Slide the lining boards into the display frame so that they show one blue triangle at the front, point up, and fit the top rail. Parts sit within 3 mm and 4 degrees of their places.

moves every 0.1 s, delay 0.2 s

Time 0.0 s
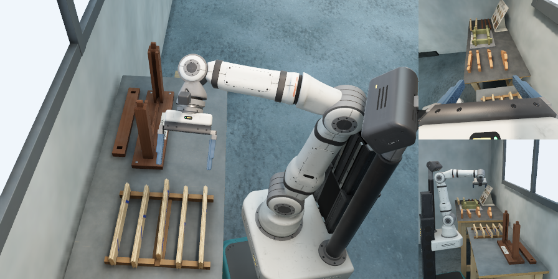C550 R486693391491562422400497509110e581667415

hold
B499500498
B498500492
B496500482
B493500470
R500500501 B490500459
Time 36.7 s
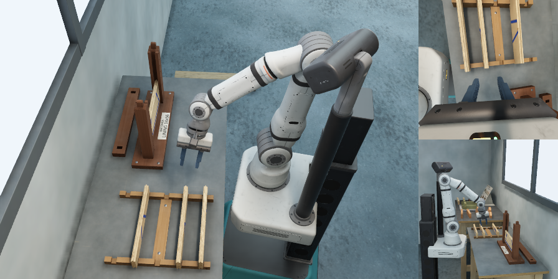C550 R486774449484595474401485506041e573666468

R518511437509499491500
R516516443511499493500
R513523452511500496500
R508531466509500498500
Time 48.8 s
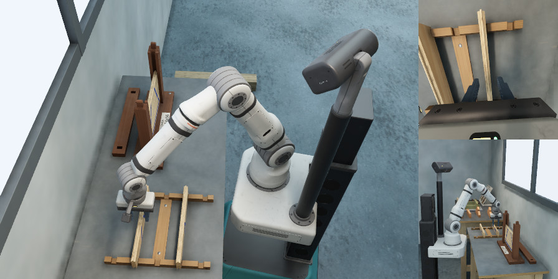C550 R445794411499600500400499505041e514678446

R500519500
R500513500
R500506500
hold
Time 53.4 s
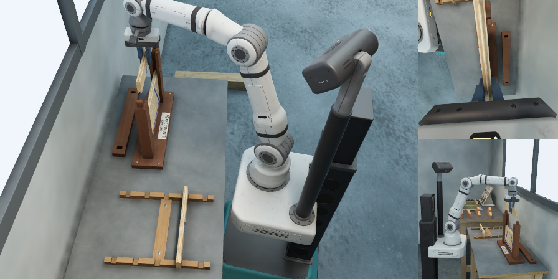C550 R446723527501600500400501505013e528671484

hold
R500509500
R500519500
R500524500
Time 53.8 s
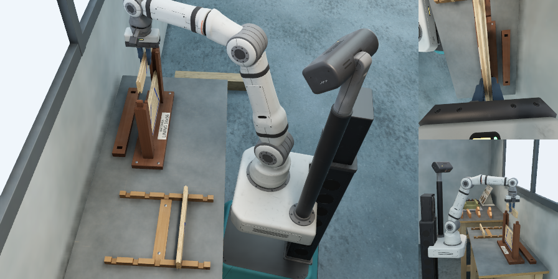C550 R445724527500600500400500505013e527671484

R500523499
R500519499
R500513500
R500506500
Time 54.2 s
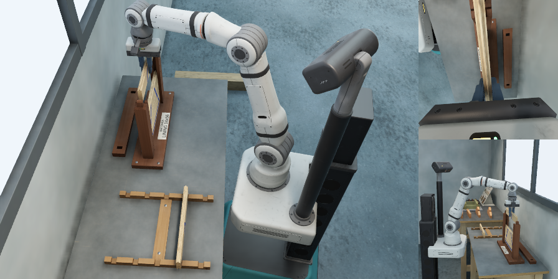C550 R445735527501600500400501505013e527671484

R501502500
hold
hold
R500508500
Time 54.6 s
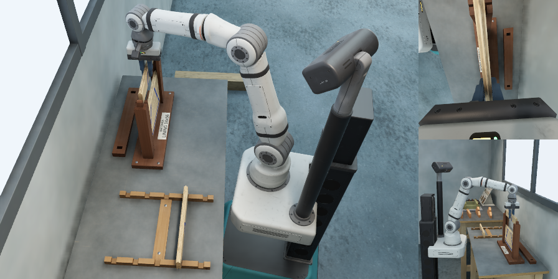C550 R446737527501600500400501505013e527671484

R500520500
R500532500
R500539500
R500536500
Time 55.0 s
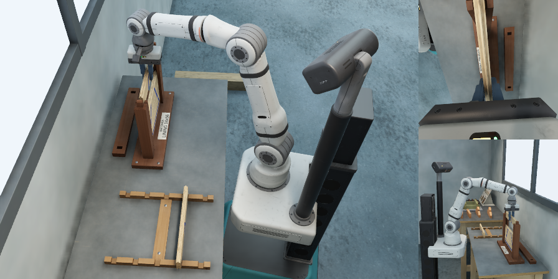C550 R446745527501600500400501505013e527672485

R500527500
R500518500
R500513500
R500507500
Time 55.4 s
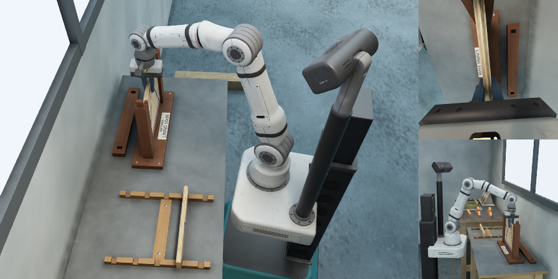C550 R445758527501600500400501505013e524673486

hold
hold
R500502500500500500528
hold
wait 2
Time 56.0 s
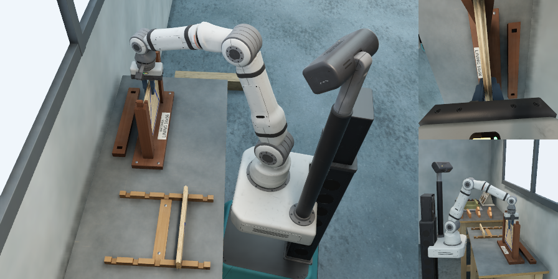C550 R445759527500600500400500505013e524673486

hold
hold
hold
hold
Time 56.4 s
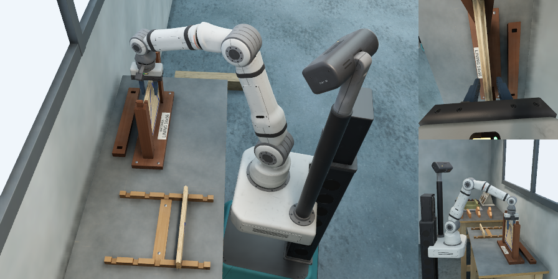C550 R445760527500600500400500505041e524673486

R500495499
R500486499
R501473499
R502461499
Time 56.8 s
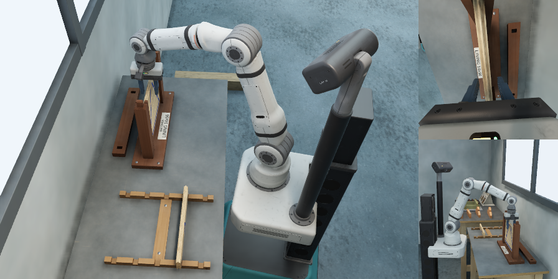C550 R445758527500600500400500505041e524673486

R506460492
R512469481
R520481467
R529491455
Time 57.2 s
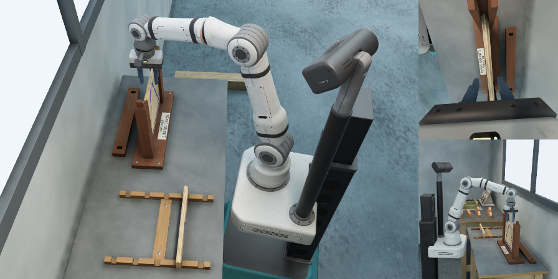C550 R447743524500600500400500505041e528671484

R533499447
R533503443
R528508442
R523514441
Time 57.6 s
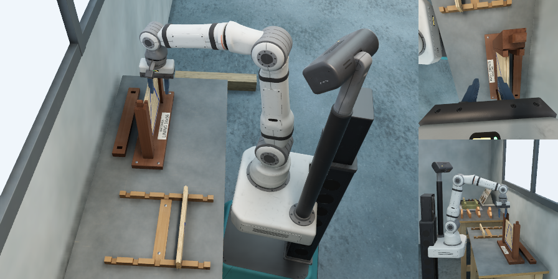C550 R462740501500600501400500505041e548666471

R518520440
R513525440
R510527440
R508528440
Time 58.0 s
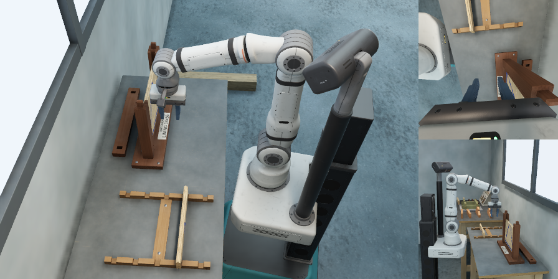C550 R470748476500600501400500505041e559665468

R508529440
R508529440
R508529440
R508529440
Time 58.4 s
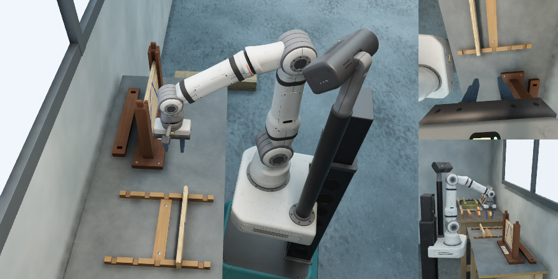C550 R474759453500600501400500505041e559665468

R508530440
R508530440
R508533445
R506537455
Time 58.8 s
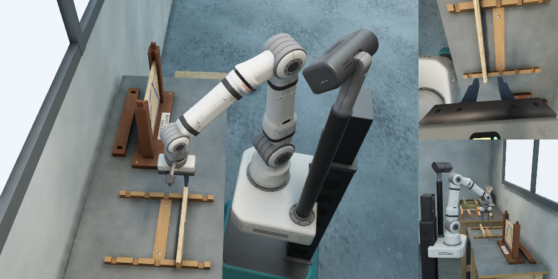C550 R478773425500600501400500505041e547666462

R503541469
R501544484
R500542495
R500535499
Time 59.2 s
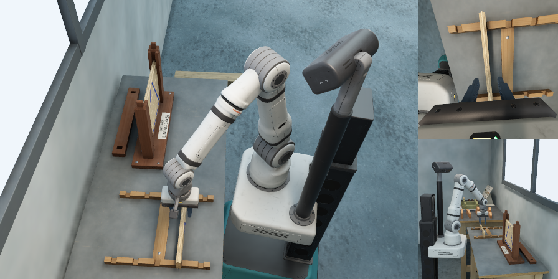C550 R480788411500600501400500505041e538668454

R500527500
R500521500
R500514500
hold
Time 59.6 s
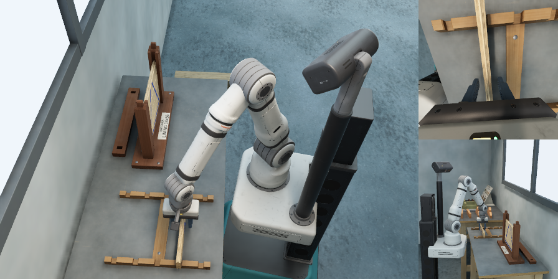C550 R480802411500600501400500505041e529672446

hold
hold
hold
R500500500500500500460
hold
